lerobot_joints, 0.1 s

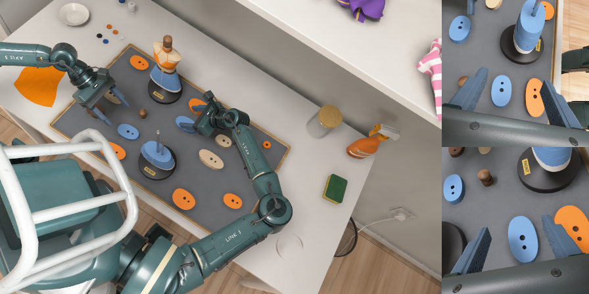R joints 89 33 -101 82 -49 49 -60, 522 -22 83, -3 71 -70, 100 2 -2, 69. L joints 109 71 -111 123 -51 52 -53, 368 148 159, -1 -71 -70, -100 1 0, 71. Torso joints 326. Base. Camera 60 -212 1074, 40 4 -92, 51 -84 18
{"right_j1.pos": 88.8, "right_j2.pos": 32.6, "right_j3.pos": -101.4, "right_j4.pos": 81.9, "right_j5.pos": -49.2, "right_j6.pos": 49.0, "right_j7.pos": -60.4, "right_grip.pos": 62, "left_j1.pos": 109.3, "left_j2.pos": 70.7, "left_j3.pos": -110.9, "left_j4.pos": 123.0, "left_j5.pos": -51.2, "left_j6.pos": 52.2, "left_j7.pos": -53.4, "left_grip.pos": 64, "t1.pos": 325.9, "forward.pos": 0.0, "left.pos": 0.0, "turn_left.pos": 0.0}

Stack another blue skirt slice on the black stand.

{"right_j1.pos": 88.5, "right_j2.pos": 32.1, "right_j3.pos": -101.5, "right_j4.pos": 81.4, "right_j5.pos": -49.6, "right_j6.pos": 48.3, "right_j7.pos": -60.6, "right_grip.pos": 62, "left_j1.pos": 109.3, "left_j2.pos": 70.7, "left_j3.pos": -110.9, "left_j4.pos": 123.0, "left_j5.pos": -51.2, "left_j6.pos": 52.2, "left_j7.pos": -53.4, "left_grip.pos": 64, "t1.pos": 325.9, "forward.pos": -0.2, "left.pos": 0.1, "turn_left.pos": 0.0}
